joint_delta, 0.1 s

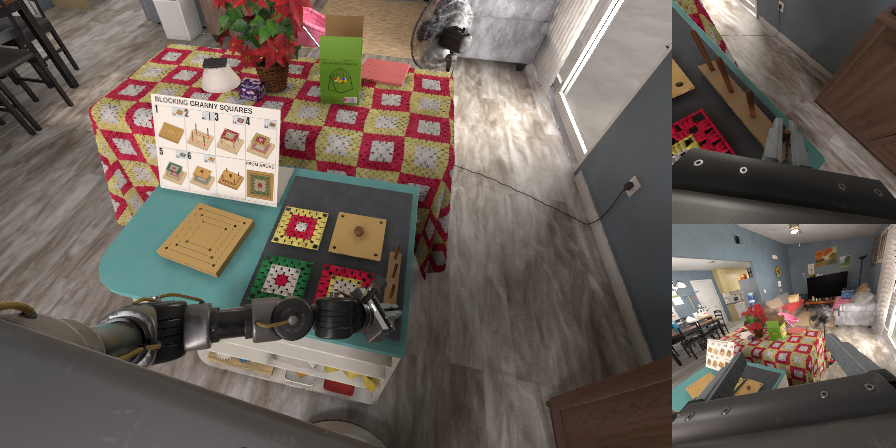R joints -1 63 50 131 -57 6 -88, 466 -424 1402, 86 50 -7, 51 -86 6, 110. L joints 23 21 -71 97 -5 -39 -142, 452 -31 860, 50 -58 -64, -75 -66 0, 6. Torso joints 895. Base. Camera 123 20 1584, 59 17 -79, 27 -96 0

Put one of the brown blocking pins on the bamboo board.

L500500500500500500500494 B500500500
